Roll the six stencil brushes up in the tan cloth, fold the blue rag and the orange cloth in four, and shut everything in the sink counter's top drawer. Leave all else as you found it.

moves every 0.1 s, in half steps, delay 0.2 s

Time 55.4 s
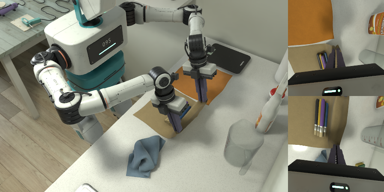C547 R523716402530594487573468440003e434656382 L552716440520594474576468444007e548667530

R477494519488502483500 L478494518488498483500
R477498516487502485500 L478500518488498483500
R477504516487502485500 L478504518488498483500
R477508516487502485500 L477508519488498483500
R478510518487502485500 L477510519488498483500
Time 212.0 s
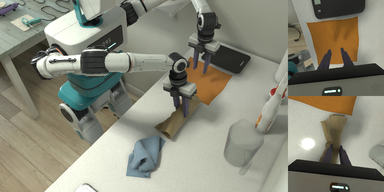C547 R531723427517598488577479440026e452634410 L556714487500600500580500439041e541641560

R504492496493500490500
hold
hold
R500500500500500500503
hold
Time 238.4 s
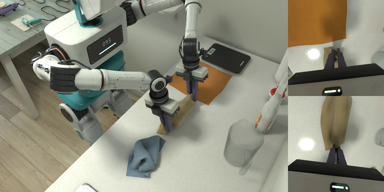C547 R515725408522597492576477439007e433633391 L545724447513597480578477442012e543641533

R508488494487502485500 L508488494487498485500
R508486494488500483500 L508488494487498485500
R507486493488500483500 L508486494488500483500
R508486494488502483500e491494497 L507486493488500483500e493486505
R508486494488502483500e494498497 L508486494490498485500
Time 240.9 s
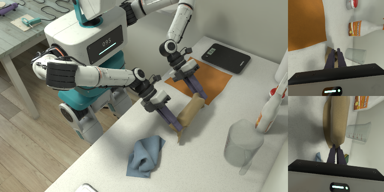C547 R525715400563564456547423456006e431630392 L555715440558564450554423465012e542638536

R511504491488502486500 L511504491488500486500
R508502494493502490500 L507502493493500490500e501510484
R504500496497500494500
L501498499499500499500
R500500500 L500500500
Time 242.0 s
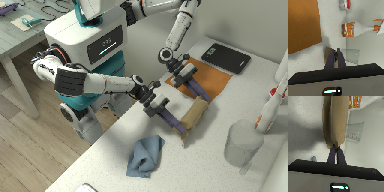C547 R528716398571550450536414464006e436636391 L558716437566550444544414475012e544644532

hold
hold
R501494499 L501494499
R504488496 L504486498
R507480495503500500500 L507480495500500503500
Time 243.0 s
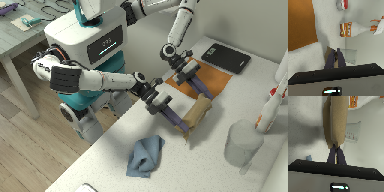C547 R530710396570552451537415463006e434633391 L560710435565552444546415474012e543641534

R501514499501500501500 L501514499
R496520504e506502503 L494518503500500503500
R489518509501500501500 L488520510
R482516513501500501500 L484518515501502501500
R481518515503500503500 L481518515503502503500e500498500
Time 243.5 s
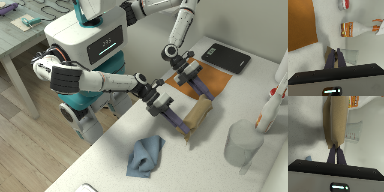C547 R530713396570554452538416461006e434633391 L560712435564553445548416474012e544642534

R481518515503500503500 L481518515
R481518515502500504500 L479516514504500504500
R479516516503498506500 L479516516505500507500
R478514518505498507500 L479514516505500507500
R478514515505500507500 L477514516505500507500
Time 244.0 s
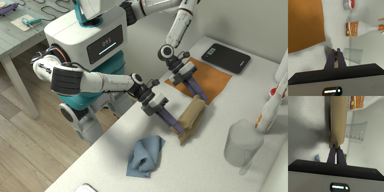C547 R525717400568557454541418460006e434634391 L555717439562557446550418471012e544643534

R479514516505500507500 L478514515506500505500
R479514516506500505500 L479514516506502505500
R482510513506500505500 L482512513503502506500
R486508509e497494503 L489506509502500504500
L493504505
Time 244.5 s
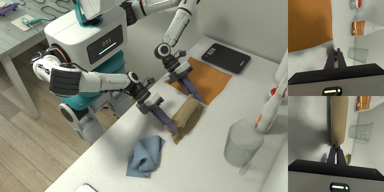C547 R519721404565563457546423456006e433634390 L549721444558563448554423467012e544643535

R499500501
hold
hold
hold
hold
R492504506503498506500 L492504506504500504500e497488500
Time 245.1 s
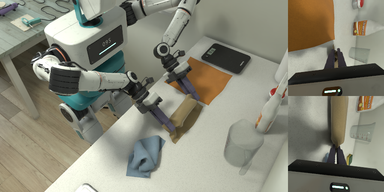C547 R518722405564564457546424455006e433634390 L548721445557564449555424467012e544643536

R482510513509498511500 L481508515507502510500e495486506
R472514521512498514500 L472512521510502515500e496488513
R466518528513498518500 L467516527513502518500e496488513
R463516528515498519500 L464516527515502519500
R464514527516498521500 L463514528516502521500
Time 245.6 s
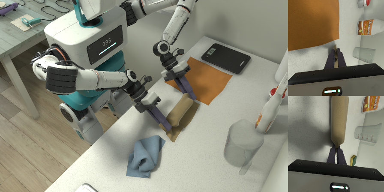C547 R513724409559572463554431451006e431632390 L543724448551572452561431461012e543641537

R464512527516498521500 L463514528516502521500
R464510527515498519500 L464512527515502519500
R464510527515498519500 L466510525515502519500
R461508524516498521500e487492499 L463508523516504521500e495488506
R460506520516498521500 L458506521516504521500e494488500
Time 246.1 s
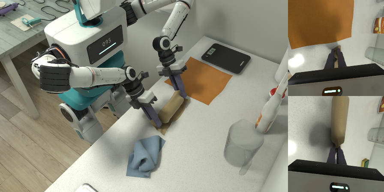C547 R503728417544586476566450444006e427630389 L533728456535586463571450451011e543638540

R457506517516498521500 L455504519515502519500e497492494
R454506512514498521500 L454504512515502519500e498496487
R452504507513498518500 L452504507515502519500e498496479
R453502500513498515500 L453504500512502517500
R454502490509498514500 L456502492509502514500
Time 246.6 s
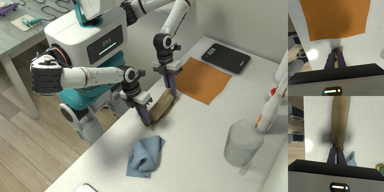C547 R491729421527596489574472439006e422629387 L521729461517596476578472443011e541636539

R456502483506498511500 L458502483507500510500
R458502477506500508500 L459500476505500507500
R459502473505500507500 L458500475505502507500
R459502473504500507500 L459500473504502507500
R461502472505500507500 L462500470503500506500
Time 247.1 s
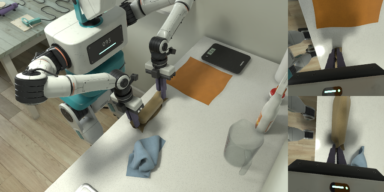C547 R479730418518598498577485439006e411632381 L509729457507598483579485441008e540635529

R462502470503500506500 L462502470502500504500
R465500467 L465500467503502503500e483496454
R468500464500500503500e450530483 L469500466e480496454
R469502463e451536485 L469500463500500503500e481500458
R469502463501500501500e450536489 L469500463
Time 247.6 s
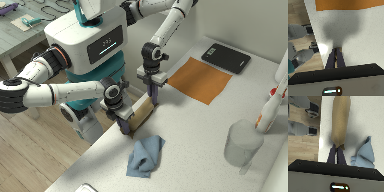C547 R469730409514599501578490438006e398636377 L499729448503599487579490440008e537635516

R469500463501500501500e450536492 L470500464
R469502463500500503500 L469500463
R470502461500500503500 L469500463501500501500
R472500463 L470500464
R469502463 L469500463
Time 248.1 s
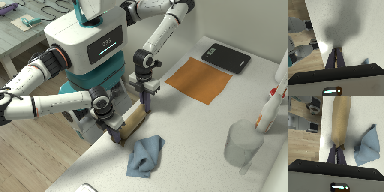C547 R460730399512599502578492439006e383646374 L490729438502599488579491440008e531636504

R469502463500500503500 L469502463500500503500
R468502464e463530504 L469502463
R469502466503500503500 L470502464500500503500
R466504466503500503500 L466504466500502503500
R466506469502500504500 L466506469502502504500
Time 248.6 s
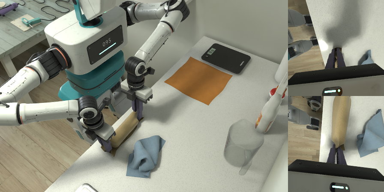C547 R451730389511599503579493438006e371653375 L481729428500599489580493440008e525638494

R472506474502500504500 L472504474
R481506482502500504500 L481504482501500501500
R488504492 L490504490501500501500
L497504497
hold
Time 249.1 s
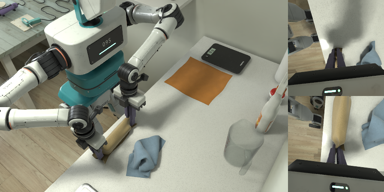C547 R444731382508600505579497439006e364658377 L474730421498600491579496439008e519641486

hold
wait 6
L500500500
hold
hold
hold
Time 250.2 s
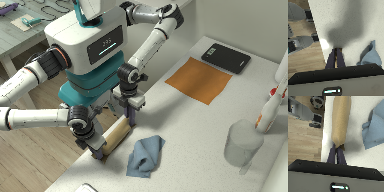C547 R444731382508600505579497439006e363658377 L474730421497600491579497439008e518642486

hold
L500500500
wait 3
L500502500500500500497
L500504500500500500504
R500502500500500500507 L501504499500500500510
L500502500500500500506
L500502500
hold
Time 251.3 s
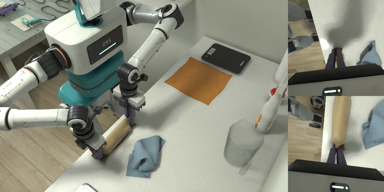C547 R444731382508600505579497439006e363658377 L474730421497600490579496439014e518642486

R501500501500500500497
L500500500500500500497
hold
R501500499500500500509
L500500500500500500496
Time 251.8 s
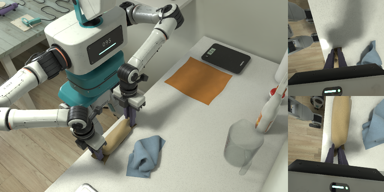C547 R444731382508600505579497439014e363658377 L474730421497600490579496439014e519642486

L500500500500500500509
R500500500500500500511 L500500500500500500510
R500498500 L500500500500500500509
hold
L500498500
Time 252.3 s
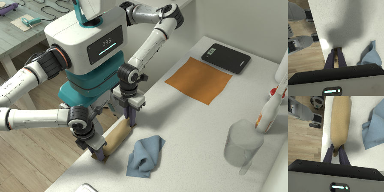C547 R444731382508600505579497439022e363658377 L474730421497600491579496439013e519642486

R500500500500500500509 L500498500500500500507
R500498500
R500496500500500500506 L500498500500500500515
R500492500 L500492500
R500486500500500500505 L500486500500500500505
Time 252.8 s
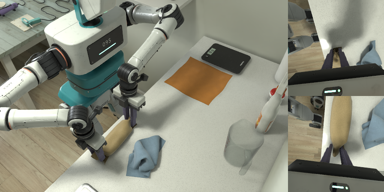C547 R444730382508600505579497439037e363658377 L474730421497600491579496439030e519642486

R500480500 L500480500
R503476500500500500503 L501474499500500500503
R504470498 L504468498
R507462498 L508464497
R510456498 L511456497
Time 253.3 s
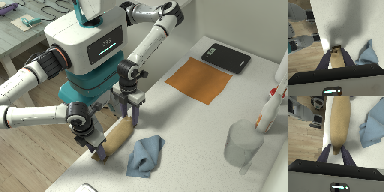C547 R444725382508600505579497439045e363657377 L474724421497600491579496439045e518640487

R515454495 L517452497
R522454488 L525454493
R528456482500500500497 L531458488500500500497
R536460476e537468496 L540462483
R540464472e541466497 L547462481
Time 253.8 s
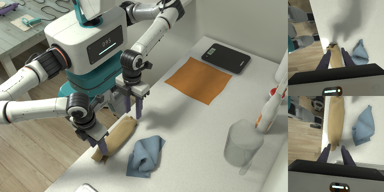C547 R449713380508600505579497439045e367653377 L479712420497599490579496439045e519636490

R543464469500500500496 L550462478
R539466470 L546466480
R530474476 L536474485
R521482484 L524482489
R510492493 L511492494500500500497
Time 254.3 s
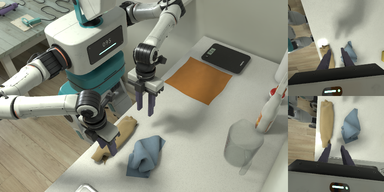C547 R459703372508600506579497439041e379645376 L492702414497599490579497439042e520635491

hold
R500500500
hold
hold
hold
R506512497501500499500 L508512494499500499503
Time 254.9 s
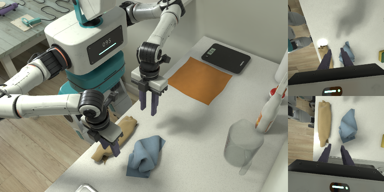C547 R461701371508600506579497439041e382643376 L494700413497599491579497439039e520635491

R514526491504500498504 L516526485499500499507
R522540485508498497500 L526540478499500499500
R528550485510498495508 L532550472497500497512
R528554485510500495500 L533552470496500499500
R526554486510500495500 L532552472
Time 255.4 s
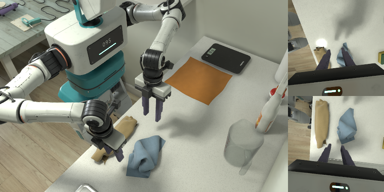C547 R465708368510599510579498439044e384645375 L498707410498599489579495439051e520638489

R524552492508500494500e517514494 L522550477497500500500
R521548501507500495500 L514546483
R519546506505500494500 L507542487
R516546509504500496500 L504540487
R515536511503500497500 L500534489
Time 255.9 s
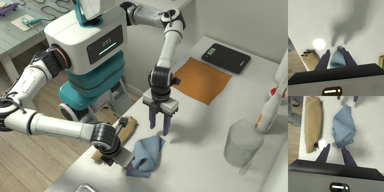C547 R472722367513597519579501439049e389650372 L504721403498599488579494439051e521647485

R513524512 L497528492499500499500
R513514515501500499500 L497522494
R513508515 L497516494
R510506512 L498512496
R506504508 L499510499
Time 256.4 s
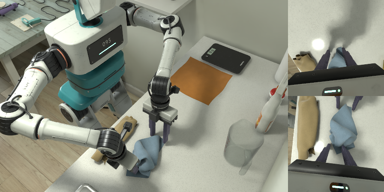C547 R476730370516597521579500439049e392654372 L504729401499599487579493439051e520652483

L499506499
hold
hold
hold
R500498500500500500494 L500500500500500500494
hold
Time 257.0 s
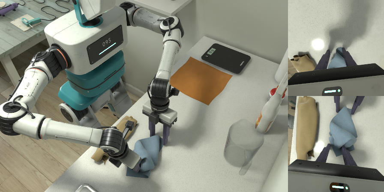C547 R477730371516597521579500439049e393654372 L504731400499599487579493440051e519653482

hold
hold
hold
hold
hold
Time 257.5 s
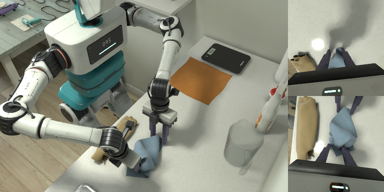C547 R477730371516597521579500439049e393654372 L504731400499599487579493440045e519653482

hold
hold
hold
R501500501500500500488 L501500499500500500486
R501498501 L503500497
R503498500500500500488 L501500499500500500473
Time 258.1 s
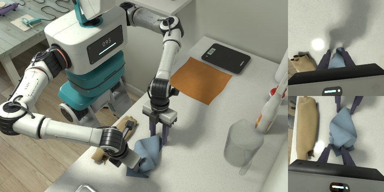C547 R477730371516597521579500439033e393654372 L504731400499599487579493440045e519653482

L500500497
hold
hold
hold
R500498500500500500490 L503500500500500500491
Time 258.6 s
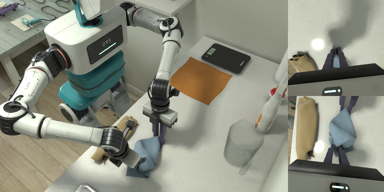C547 R477730371516597521579500439019e394654372 L504731399499599487579493440018e519654481

hold
R501500501500500500497 L500500500500500500497
L500500500
R500500500500500500505 L500502500500500500504
hold
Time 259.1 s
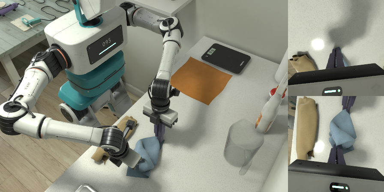C547 R477730372516597521579500439003e394654372 L504731399499599487579493440003e519654481

R500500500500500500495 L500500500500500500495
hold
hold
hold
hold
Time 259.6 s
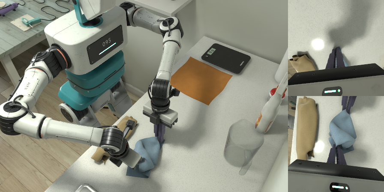C547 R477730372516597521579500439006e394654372 L504731399499599487579493440005e519654481

hold
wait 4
R503488500499502499500 L503488503
R504476501497502497500 L505472507499498499500
R504462501496502496500 L505456510494498497500
R507452501494502495500 L506448511493500499500e514460526
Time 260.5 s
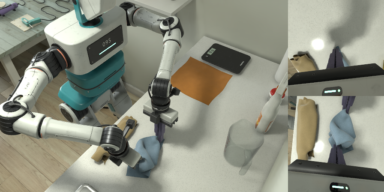C547 R478728372517597520579499439002e393653372 L505729400499599486579493440002e519653482

R509446503493502493500 L509444514493500499500
R510446504493502493500e490474507 L512442514494498497500
R514446508493502493500 L513442515493498496500
R519446512493502493500 L518442519493500496500
R526444516491502492500 L524442525491500495500
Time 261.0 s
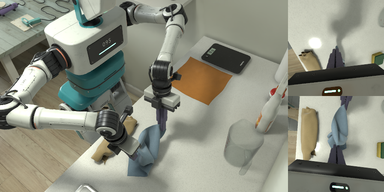C547 R480714372523596513577491437002e390648373 L507714403502598480580486442002e523643489

R529442519491504492500 L526442527493498493500
R532440521490504490500 L531442529493498493500
R533442523490502490500 L532442527491498492500
R535442524491502489500e515466514 L534442528491498492500
R535442524491504489500 L532442530493496490500
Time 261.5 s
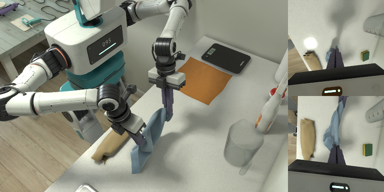C547 R488698378530595504574479437002e392642375 L514698410508596471579477444002e528634501

R535444524491504489500 L534444531494496492500
R539448525490502490500 L537448531493498493500
R544454530491502492500 L544456532491498492500
R546458532493502490500 L548460534493498490500
R549464532492502488500 L549464535493498490500e509488552
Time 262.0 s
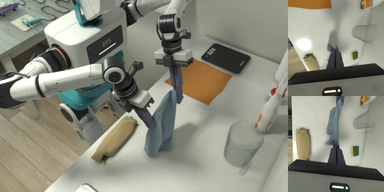C547 R498683385539592495570467437002e397633379 L524682419516592464579466448002e531627514

R551466534492502488500 L551466536493498490500e509490555
R552466535493504490500 L552468538494496492500e509496555
R554466536493504490500 L555468538494496492500
R552468535493502490500 L555468538493498490500
R551470534493502490500 L552470535493498490500
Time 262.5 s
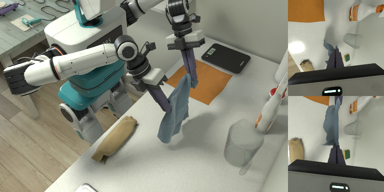C547 R512673394547587487565456438002e407626384 L538672429525587458576456453002e534625529

R542474528494502492500e529478527 L541476530494498495500
R529480519495500493500 L529482522496498496500
R513490509498500496500 L516490509
hold
hold
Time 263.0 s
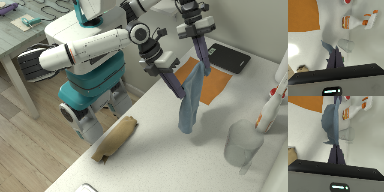C547 R523666402553583482561448440002e416620391 L550666437531583453574449457002e536626541

hold
hold
hold
hold
hold
